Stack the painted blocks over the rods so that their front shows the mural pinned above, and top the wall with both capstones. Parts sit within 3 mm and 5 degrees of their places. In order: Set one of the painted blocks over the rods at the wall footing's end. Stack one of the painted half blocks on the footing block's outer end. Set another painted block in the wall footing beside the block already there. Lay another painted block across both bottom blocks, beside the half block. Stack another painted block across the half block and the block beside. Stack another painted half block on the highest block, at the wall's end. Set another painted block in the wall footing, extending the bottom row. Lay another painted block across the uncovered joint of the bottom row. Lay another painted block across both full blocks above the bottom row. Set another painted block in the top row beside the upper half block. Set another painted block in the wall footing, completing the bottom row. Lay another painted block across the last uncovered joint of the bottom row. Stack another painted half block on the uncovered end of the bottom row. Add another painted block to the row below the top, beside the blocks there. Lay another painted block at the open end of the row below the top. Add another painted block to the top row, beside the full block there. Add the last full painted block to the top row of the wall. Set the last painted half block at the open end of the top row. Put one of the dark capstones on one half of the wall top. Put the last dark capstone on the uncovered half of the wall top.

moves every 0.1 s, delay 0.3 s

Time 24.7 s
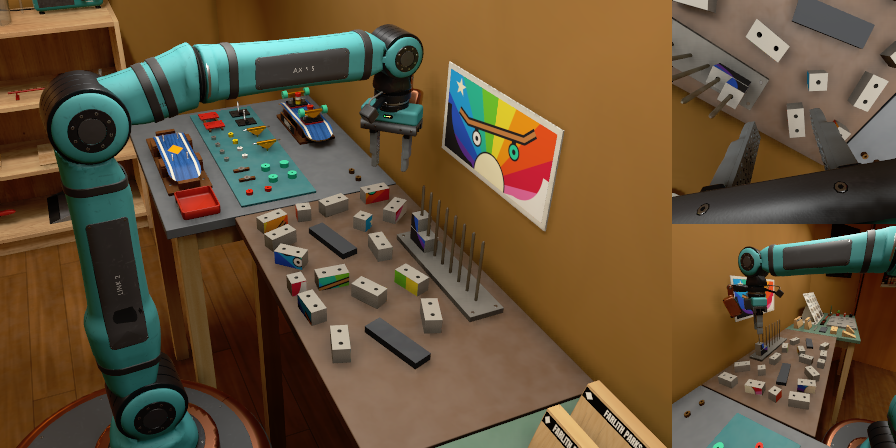C532 R525660559500600500409500542050

R460512526500539500500
R461513526500539500500
R463513526500538500500
R465511524501537500500
R471510521501532500500
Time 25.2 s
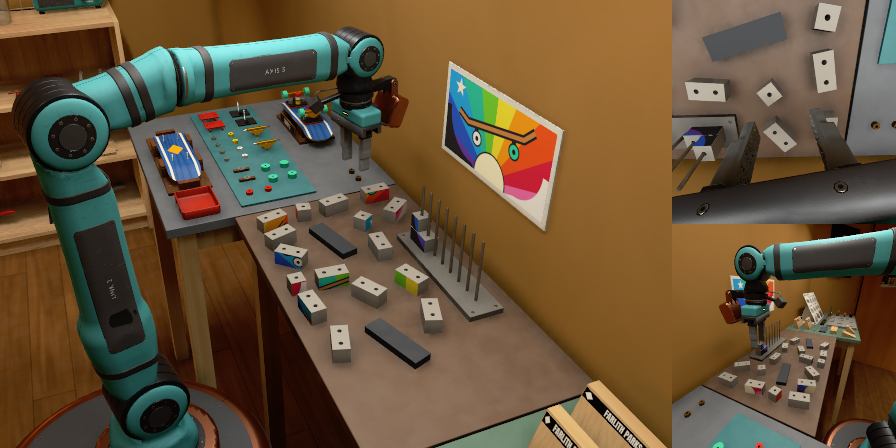C532 R508664570500600500450500586050

R477508517501527500500
R484505512500519500500
R490502508500513501500
R495500504
hold
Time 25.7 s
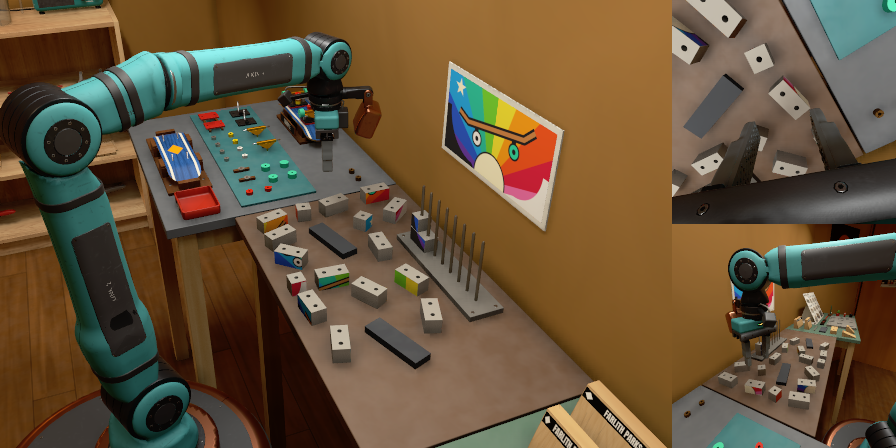C532 R494670581501600500500500600050

hold
hold
R496502494500496499500
R492505488500492497500
R485510476500483495500
R479515466501476493500
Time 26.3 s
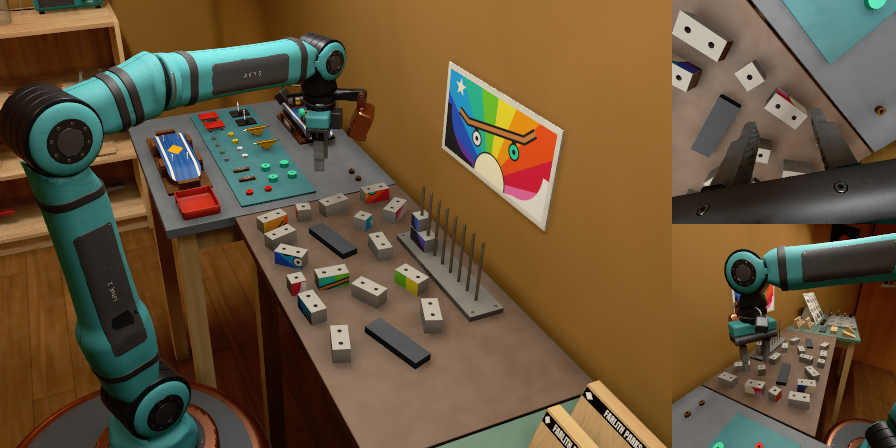C532 R492671583500600499511501599050

R476520458501470492500
R474522454502467492500
R473523453503467492500
R474522454503469492500
R476519459503473493500
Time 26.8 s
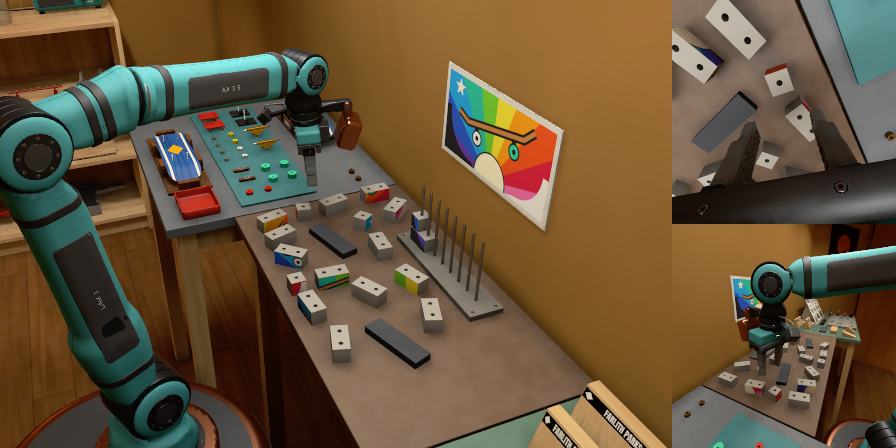C532 R486676573507600501485500599050

R480516467503478495500
R485511476502485497500
R490507484501491498500
R495503492
hold
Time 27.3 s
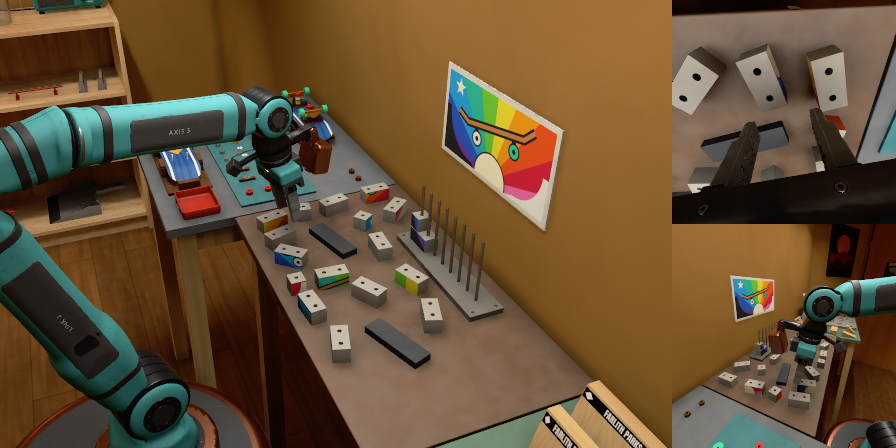C532 R475685554515598511443500582050

hold
R500499500500500500500
hold
R499501500
R499507499
R499514499
R500516499
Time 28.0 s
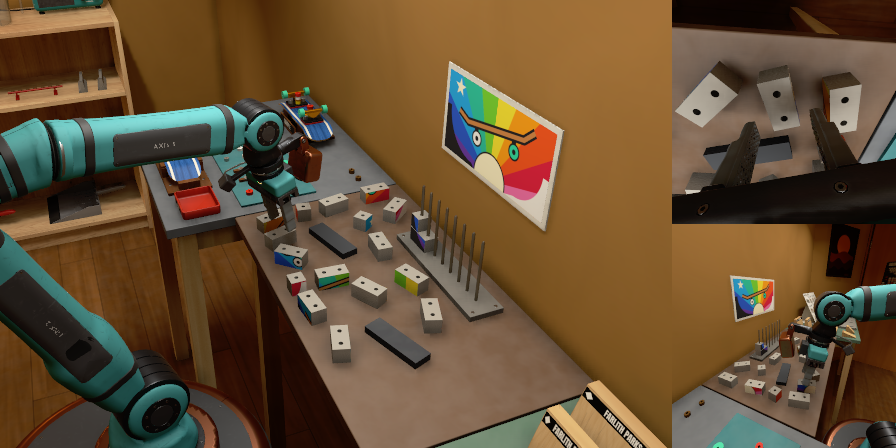C532 R472687550516598513437500578050

R500514500
R500508500
hold
hold
R499499499500500500460
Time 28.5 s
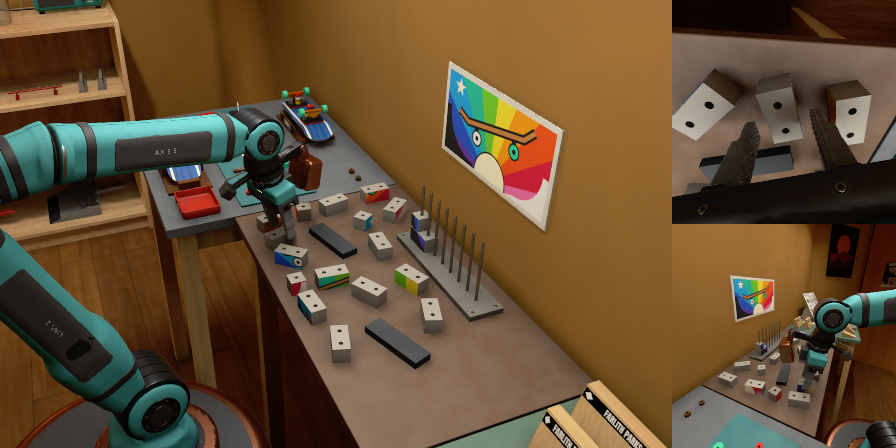C532 R472693550516598513437500578050

R499499499500500500460
R499499500500500500463
hold
hold
hold
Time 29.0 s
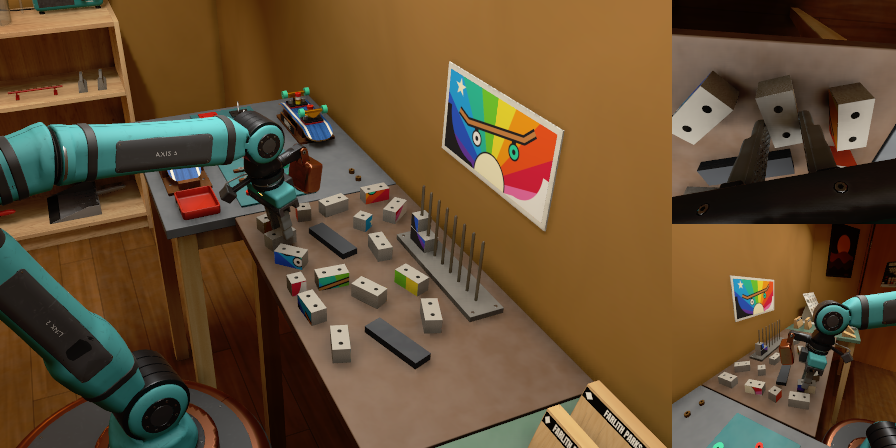C532 R472693550516598513437500578029

R503492499500498500500
R508483498500494500500
R522472495500485500500
R536464492500477500500
R549460489500472500500
R556458487500470500500
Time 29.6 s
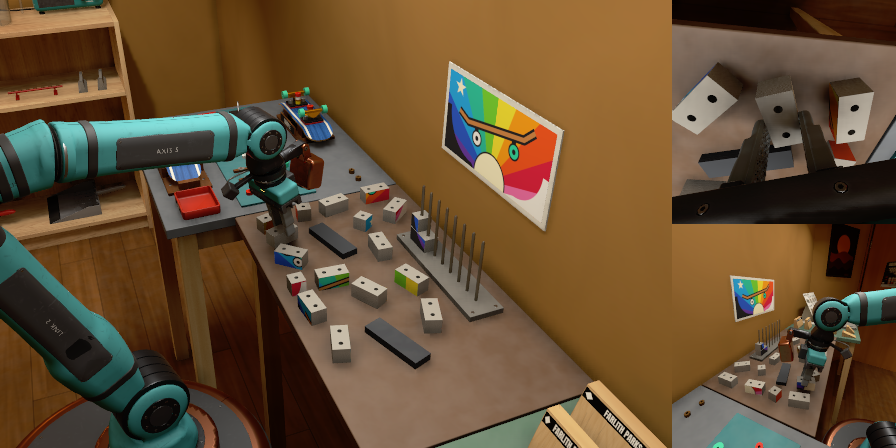C532 R474690550515598514434500575029

R559459486500469499500
R561461484500469499500
R563463484500470499500
R564466483500471500500
R565468483499471500500
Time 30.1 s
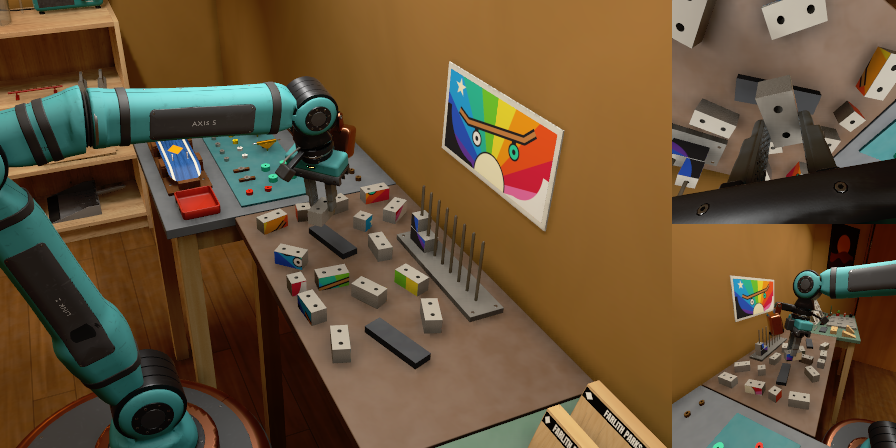C532 R496673545508598519408500540029

R566471483499471500500
R566475483500471500500
R565481483500472500500
R558487485500476500500
R549493487500480499500
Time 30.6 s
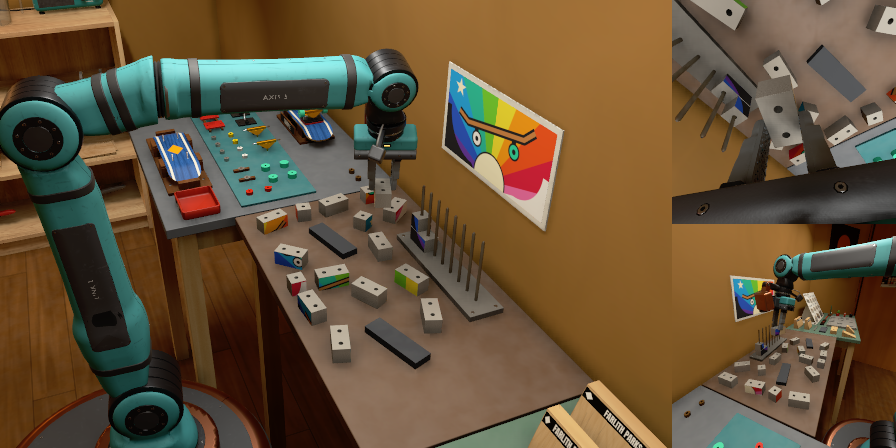C532 R525659538499598521400500497029

R535497491500486499500
R522500494500490499500
R510500498
R503500500
hold
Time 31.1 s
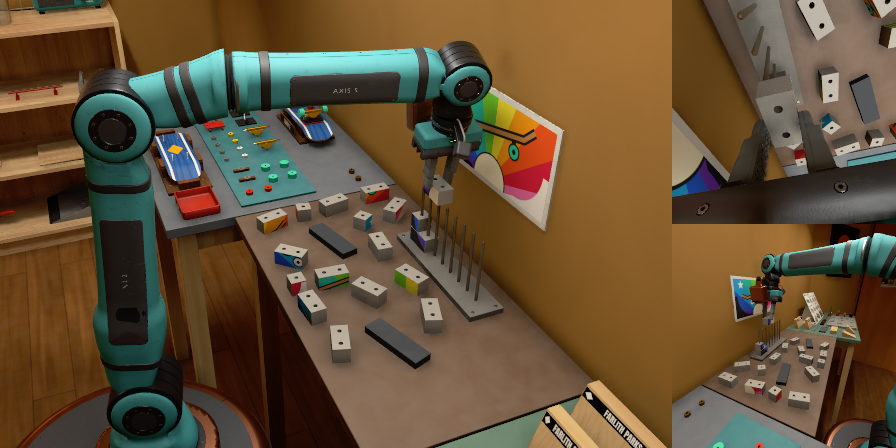C532 R547655532493598520406500465029

hold
hold
hold
R498498501
hold
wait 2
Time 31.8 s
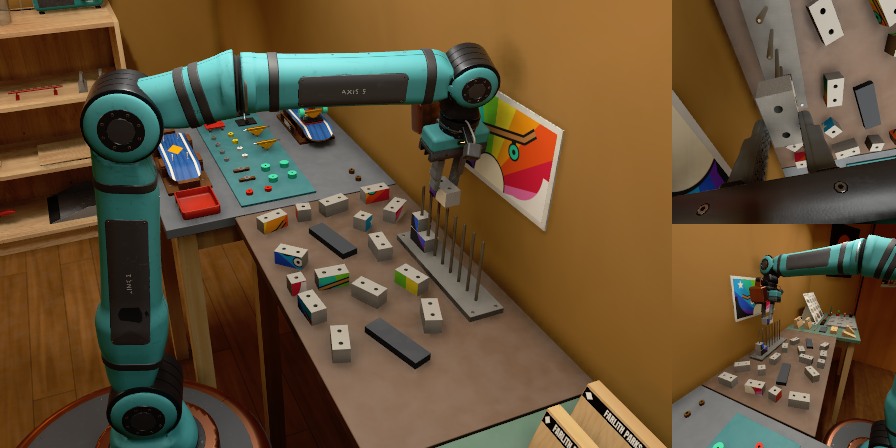C532 R549656531492598520407500462029

R499504500
R499510500
R499512499
R499512499
R499519499
R499528500
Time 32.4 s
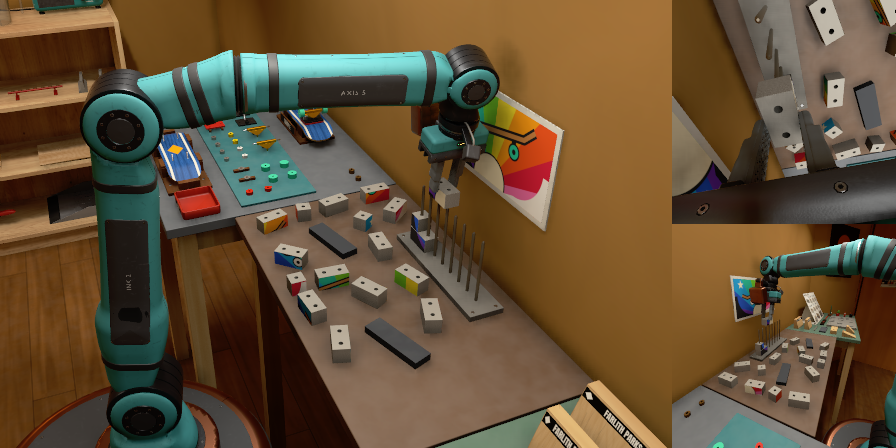C532 R549657532492598520407500462029

R499538500
R499544500
R499543500
R499538500
R499525500
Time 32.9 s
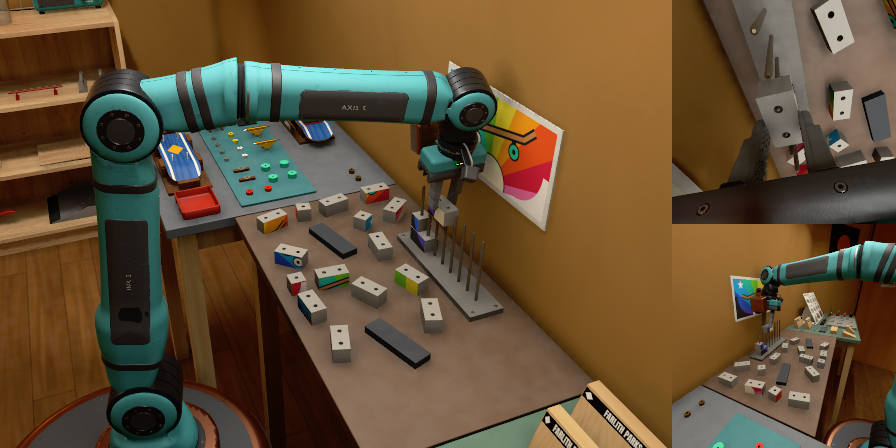C532 R549668531492598520407500462029

R498513500
hold
R498500500500500500521
hold
hold
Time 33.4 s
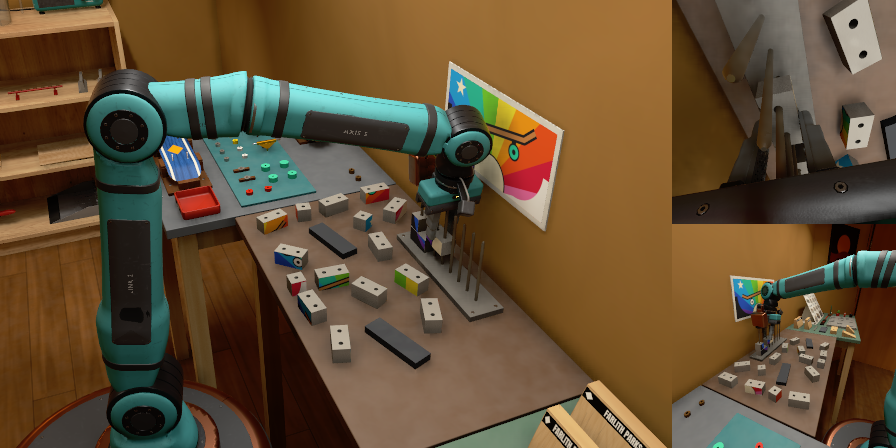C532 R549683531492598520407500463029

hold
hold
hold
R499490501
R499479501
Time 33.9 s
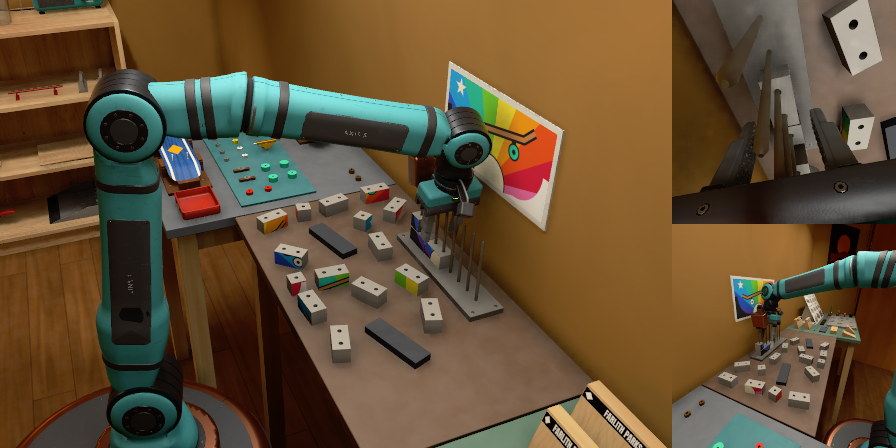C532 R549683531492598520407500463050

R499461500
R497448500499497500500
R487444501497487498500
R474452502494475497500
R457470502493468495500
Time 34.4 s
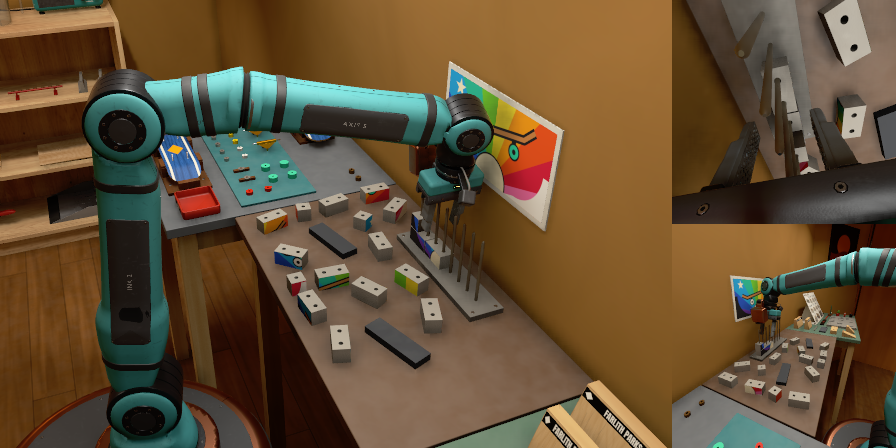C532 R549675531492598520407500462050

R445487501493467495500
R435505500494471495500
R431516499495476496500
R430524499496480496500
R431528500497483497500
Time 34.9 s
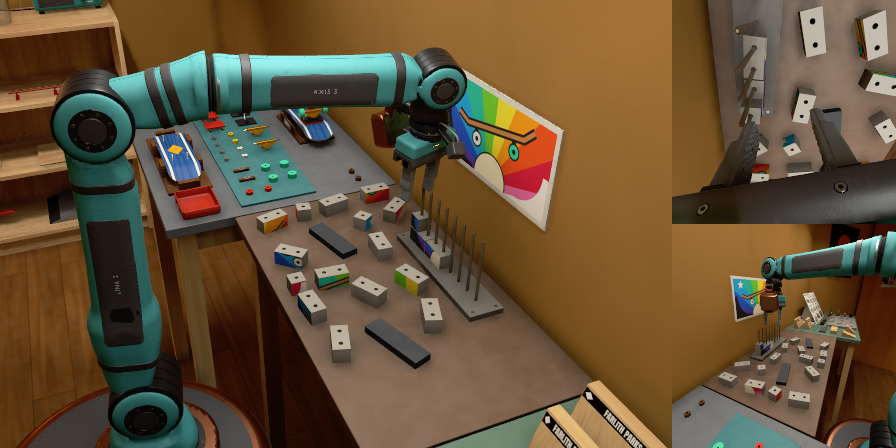C532 R534660532493599508428501430050

R432531500498486497500
R433532500499488498500
R435533500499490498500
R438533500499491498500
R447530500500493499500
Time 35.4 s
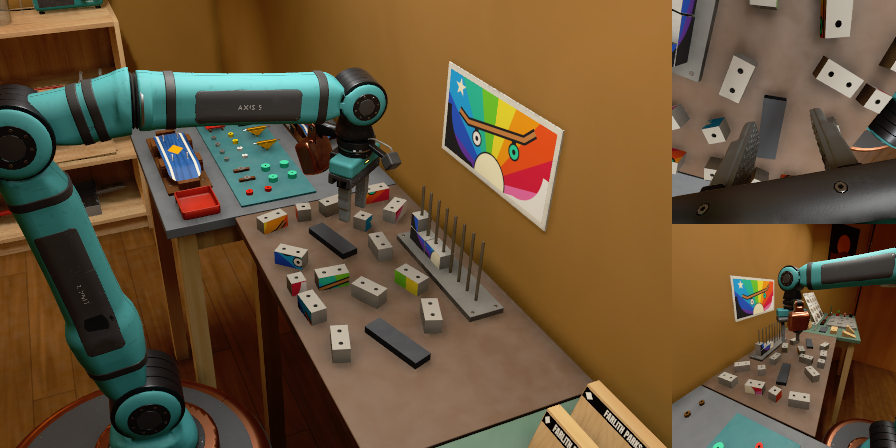C532 R505672532497600501451500413050

R456525500500495499500
R469518500500497500500
R480512499500498500500
R490506499
hold
